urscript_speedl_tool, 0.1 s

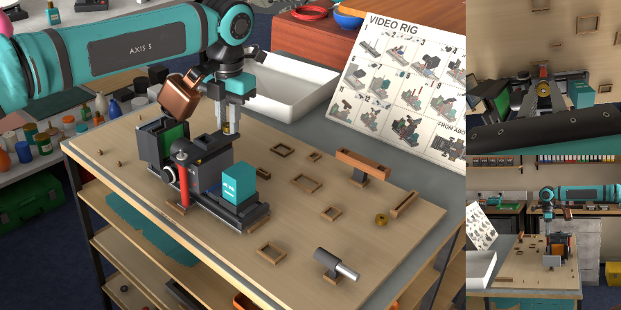R -16 505 845, 0 100 0, 79 0 -61, 23. Base. Camera 665, -1 57 82, 100 1 0

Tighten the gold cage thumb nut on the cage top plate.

speedl(in_tool([0.000, 0.000, 0.000, 0.00, 0.00, 0.00]), a=5)
rq_move(255)
set_base([0.000, 0.000, 0.00])
